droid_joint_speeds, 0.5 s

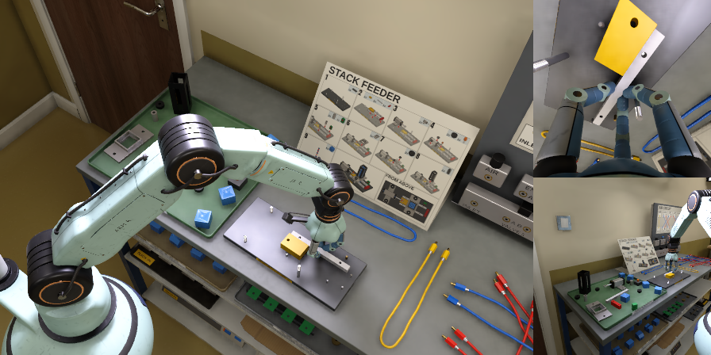R joints 38 42 86 2 49 -38, 437 -351 935, -4 0 -100, 100 -3 -4, 8, tips 0 -19 147, 7 5 145, -7 5 145. Torso joints 310. Base. Camera -181 -621 2104, 49 35 -80, 57 -82 -1

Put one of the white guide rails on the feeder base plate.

[0.00, 0.01, 0.00, 0.00, -0.01, 0.00, 1.00, 0.000, 0.000, 0.000, 0.000, 0.000, 0.000, 0.000, 0.000, 0.000, 0.000, 0.000, 0.000, 0.000]
